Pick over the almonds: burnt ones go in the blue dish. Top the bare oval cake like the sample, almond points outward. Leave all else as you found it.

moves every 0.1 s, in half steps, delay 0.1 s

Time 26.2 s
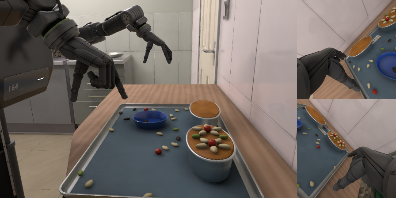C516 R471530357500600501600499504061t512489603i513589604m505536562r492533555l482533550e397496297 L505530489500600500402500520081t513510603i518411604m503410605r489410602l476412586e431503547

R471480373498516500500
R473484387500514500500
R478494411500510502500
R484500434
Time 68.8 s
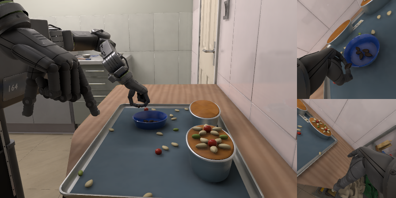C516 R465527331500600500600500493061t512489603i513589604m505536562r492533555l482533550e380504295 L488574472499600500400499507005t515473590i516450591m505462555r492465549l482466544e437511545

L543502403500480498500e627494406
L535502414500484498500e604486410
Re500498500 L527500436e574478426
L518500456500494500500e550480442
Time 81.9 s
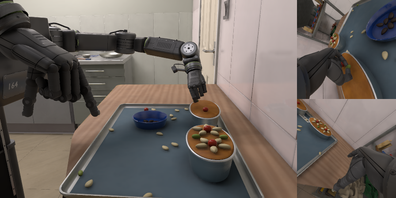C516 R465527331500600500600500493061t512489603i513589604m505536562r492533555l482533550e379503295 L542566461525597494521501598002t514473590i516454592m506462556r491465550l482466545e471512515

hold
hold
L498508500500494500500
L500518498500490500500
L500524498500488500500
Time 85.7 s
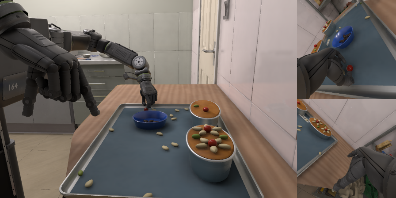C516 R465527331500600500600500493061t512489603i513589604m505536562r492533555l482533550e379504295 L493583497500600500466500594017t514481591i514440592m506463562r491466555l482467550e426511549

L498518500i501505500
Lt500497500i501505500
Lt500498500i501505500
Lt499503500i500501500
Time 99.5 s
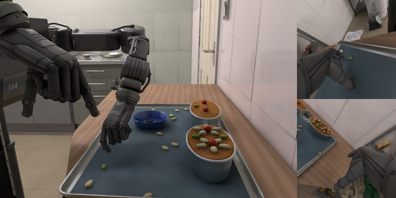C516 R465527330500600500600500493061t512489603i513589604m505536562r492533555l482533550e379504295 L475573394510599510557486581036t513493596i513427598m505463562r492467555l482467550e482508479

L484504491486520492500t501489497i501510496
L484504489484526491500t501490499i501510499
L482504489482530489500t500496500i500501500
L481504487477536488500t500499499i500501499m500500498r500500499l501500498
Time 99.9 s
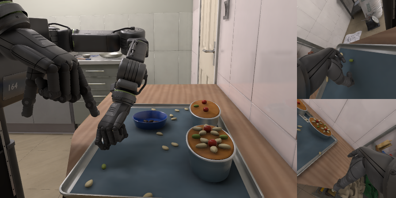C516 R465527330500600500600500493061t512489603i513589604m505536562r492533555l482533550e379504295 L473574391515599500568490573018t514481591i514439592m505463562r492466555l482467550e482511479

L479506486475538488500t500502500i501504500m500501500r500500501l501500500
L481508485474540489500t501500500
L481508487474542491500t500497500m500500501r500500501e497532505
L481508487472542491500t500496500i500502500
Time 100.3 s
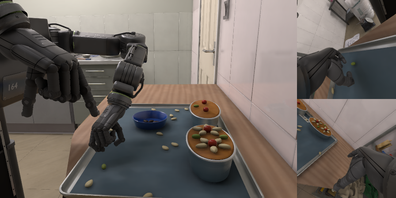C516 R465527330500600500600500493061t512489603i513589604m505536562r492533555l482533550e379504295 L470575389520597484580493560016t514482591i515442591m505464562r492467556l482467550e482515480

L481510487472540493500t500499499i500502499r500500499l500500499
L484512489475538494500t500498499i500503499m500500498r500500498l500500498
L486514490477534496500t500499500i499500500m500500501r500499500l499500500
L489516494481528497500t500499500i500502500m500500499r500500499l500500499
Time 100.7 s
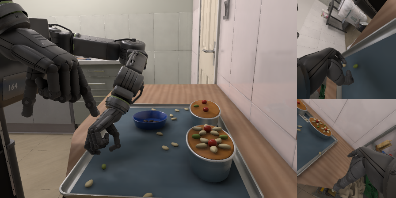C516 R465527330500600500600500493061t512489603i513589604m505536562r492533555l482533550e379504295 L468577386518592466591498541012t514478590i515445591m505463561r492467555l482467549e481521480

L491516496486524499500i500499501m500500501r500500501l500500501
L493514497488518500500
L496510499492512499500
hold
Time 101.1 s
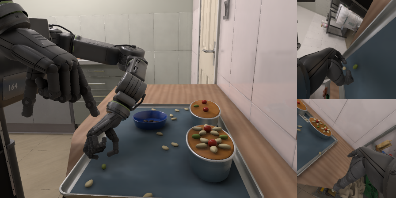C516 R465527330500600500600500493061t512489603i513589604m505536562r492533555l482533550e379504295 L466579384513589456596500528012t514478590i515444592m505464562r492466555l482467550e480526480

L498502502
hold
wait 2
L498510502
L498522502
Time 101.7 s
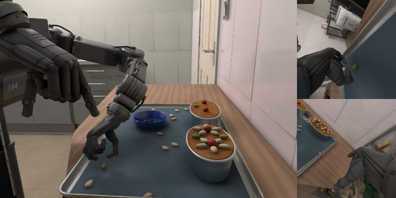C516 R465527330500600500600500493061t512489603i513589604m505536562r492533555l482533550e379504295 L466580384512588455596500527012t514478590i515444592m505464562r492466555l482467550e479528480

L498530502
L498530502t500498501i500503500
L498524502t500496501i500505500e497510494
L498518502i500505500e499504494
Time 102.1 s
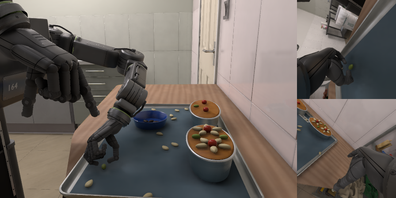C516 R465527330500600500600500493061t512489603i513589604m505536562r492533555l482533550e379504295 L466584384512588455596500527012t514478590i515444592m505464562r492466555l482467550e479530480

Lt501496500i501505500
L498504502i501505500
Li501505500
Lt500498500i501505500
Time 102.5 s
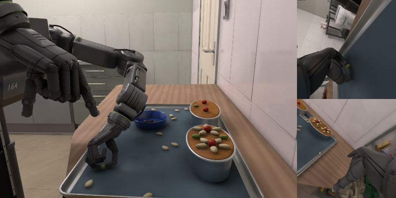C516 R465527330500600500600500493061t512489603i513589604m505536562r492533555l482533550e379504295 L466586384512588455596500527005t515473591i515449592m505464562r492466555l482467550e479531479

Lt500501499i500501499
L501500504t500499498i500503498m500500499r500500499l500500499
L501490504t500498498m500500497r500500497l501500498
L503474506t500496499i500504499
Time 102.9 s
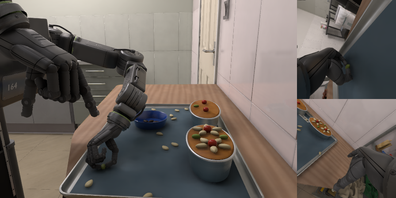C516 R465527330500600500600500493061t512489603i513589604m505536562r492533555l482533550e379504295 L466586384512588455596500527004t515473590i515451591m505464562r492466555l482467550e479531479

L515460516500496500500t500498500i500502500m500500497l501500498
L534452530500490500500m500500497r500500498l500500498
L558452552500482500500i500502499r500499498
L578456569500476500500t500497499i500503499l500499499
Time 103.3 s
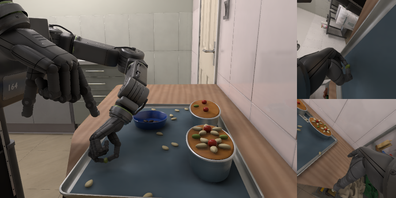C516 R465527330500600500600500493061t512489603i513589604m505536562r492533555l482533550e379504295 L470580387514589456595500530003t515473591i515452592m505463558r492466552l482467547e479527484

L592462579500470500500e492472577
L597468584500468500500e487476575
L601472585500464500500e483474576
L601474587500462500500
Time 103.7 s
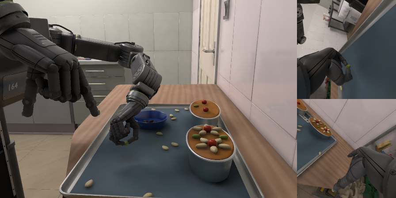C516 R465527331500600500600500493061t512489603i513589604m505536562r492533555l482533550e379504295 L485574399521588458589500545003t514473591i515452592m505463557r492466551l482466546e477523497

L603478587500458498500
L603480587500456498500
L601482587500454498500
L601482587500454500500e482484544
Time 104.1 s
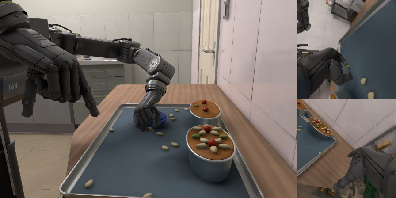C516 R465527330500600500600500493061t512489603i513589604m505536562r492533555l482533550e379504295 L500571411529588463579500562003t514473591i515452592m505463557r492466551l482466546e475521505

L601482587500454500500e484480537
L603482587500456500500
L603482587500456498500
L603484587500456498500
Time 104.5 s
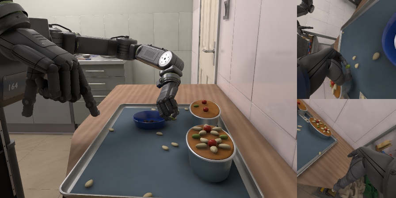C516 R465527331500600500600500493061t512489603i513589604m505536562r492533555l482533550e379504295 L517568426537588472560501580003t514473591i515452592m505463557r492466551l482466546e472518512

L603486587502458500500
L603486587502460500500
L605486587502462500500i501503498e504490491
L603488585500464498500t501496498i501504498r500500499l500500499e513494481
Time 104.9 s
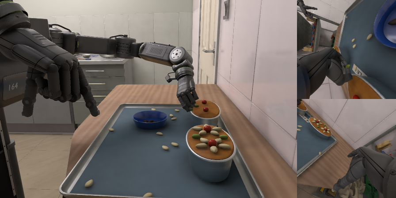C516 R465527331500600500600500493061t512489603i513589604m505536562r492533555l482533550e379504295 L535566440542589481540500592003t514473591i515452592m505463557r492466551l482466546e471518514

L596492580500470498500t501495498m500500499r500499499e517494472
L586496572500474498500r500499498e518500466
L567502557502482498500m500499499l500500499
L548506540502488498500
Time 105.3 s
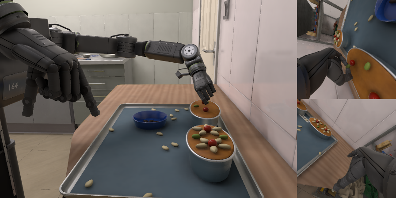C516 R465527331500600500600500493061t512489603i513589604m505536562r492533555l482533550e379504295 L553565455545589489521501598002t515472590i516452592m505463556r492465550l482466545e473517510

L526506522502492498500
hold
Lt500497499
Li500503499r500500501l500500501
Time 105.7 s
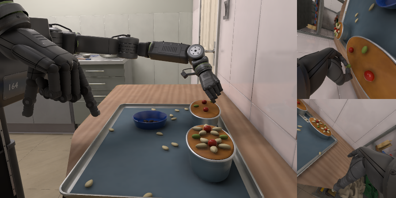C516 R465527331500600500600500493061t512489603i513589604m505536562r492533555l482533550e379504295 L558566459546588492517500599002t515472590i516453592m505463556r492465549l482466545e474517508

Lm500501501
hold
L498500500500496500500
L500500500500490500500
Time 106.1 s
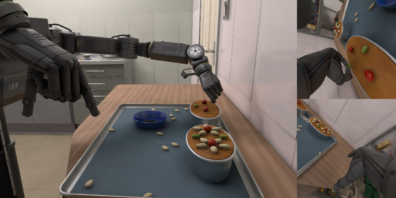C516 R465527331500600500600500493061t512489603i513589604m505536562r492533555l482533550e379504295 L558566459547588492516500599002t515472590i515453592m505463556r492465550l482466546e474517508

L502502500500484500500
L504504499500482500500
L504510499500482500500
L502516500500486500500
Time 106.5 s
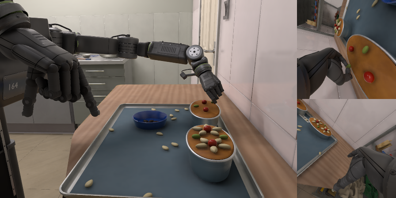C516 R465527331500600500600500493061t512489603i513589604m505536562r492533555l482533550e379504295 L559566458547588496508500600001t515472590i515453592m505464556r492465550l482466546e474517509

L500520500
L498520500
L498518500500498500500t500499499i500502499
L496512501t500501500i500501500
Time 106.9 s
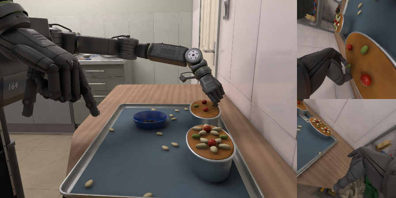C516 R465527331500600500600500493061t512489603i513589604m505536562r492533555l482533550e379504295 L559570458547588499503500600001t515472590i515453592m505464556r492465550l482466546e474519508

L498508502i500499500
Lt500502500i500498500
L498504502t501502501i500497500
Lt500503500i499497500
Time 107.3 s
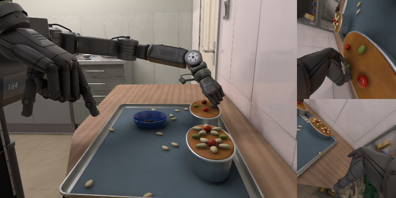C516 R465527331500600500600500493061t512489603i513589604m505536562r492533555l482533550e379504295 L559571458547588499503500600004t514474590i515452592m505464556r492465550l482466546e474519508

L498494500t500504500i499495500
L498482500t500504500i499495501
L488468492500502502500t500502500i499495501
L474458478499504504500t500498500m500500502r500500502l500500501
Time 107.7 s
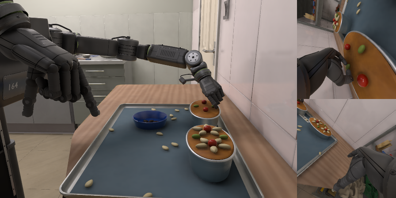C516 R465527331500600500600500493061t512489603i513589604m505536562r492533555l482533550e379504295 L559570458547588499503500600010t514477590i515447592m505464556r492465550l482466546e474519508

L451462456500508510500i500499500m500500504
L431474435501512516500i500501499m500500505r500500503l500500502e501474504
L416490418502516520500t500503500i500496499e504478497
L406502409502518524500
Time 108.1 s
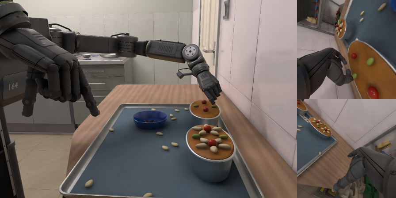C516 R465527331500600500600500493061t512489603i513589604m505536562r492533555l482533550e379504295 L553565453543590497506500600009t514476590i514445592m505464560r492465552l482466547e473515510

L401512404503522528500r500501502l501501502
L401516404504524532500i500499500m500500501l501501502
L401522402506524531500l500500501
L401524404506524531500r500501501l500500501e521504447
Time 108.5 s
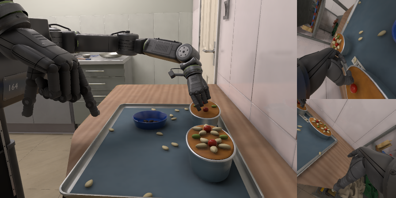C516 R465527331500600500600500493061t512489603i513589604m505536562r492533555l482533550e379504295 L538566437529596495517500598014t514479590i514441591m505464562r492466554l482467549e474514508

L403528404507522529500
L404532406507522529500
L409538411507520525500
L417542422506516521500
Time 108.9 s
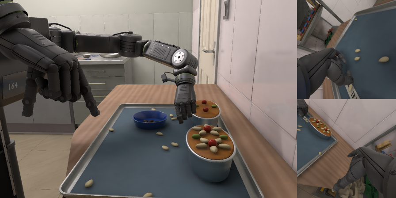C516 R465527331500600500600500493061t512489603i513589604m505536562r492533555l482533550e379504295 L522571421512599497530500595014t514479590i514442591m505464562r492466555l482467550e478515499

L434542439505512515500
L454540460504508511500e507516460
L473530476e505514471
L486518490e503508483
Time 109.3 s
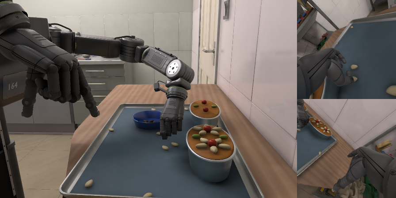C516 R465527330500600500600500493061t512489603i513589604m505536562r492533555l482533550e379504295 L510578410501600500537500593014t514479590i514442591m505464562r492467555l482467550e480519491

L494508499500502500500
hold
L498500502
hold
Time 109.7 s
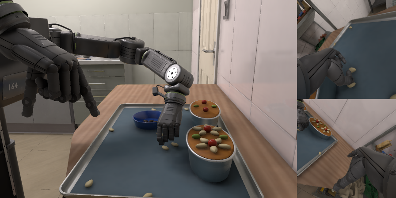C516 R465527331500600500600500493061t512489603i513589604m505536562r492533555l482533550e379504295 L508580409500600500539500592014t514479590i514442591m505464562r492467555l482467550e480519489

L498500502
L498510502
L498522502
L498528502
L498530502t500497500i500502500
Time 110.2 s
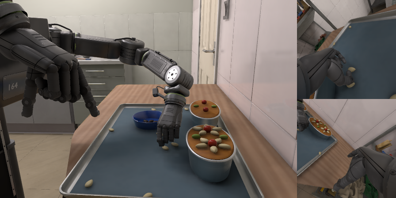C516 R465527330500600500600500493061t512489603i513589604m505536562r492533555l482533550e379504295 L508582408500600500539500592014t514479590i514442591m505464562r492467555l482467550e480520489

L498524502t500495500i500505500
L498518502
Li500505500
Li500505500
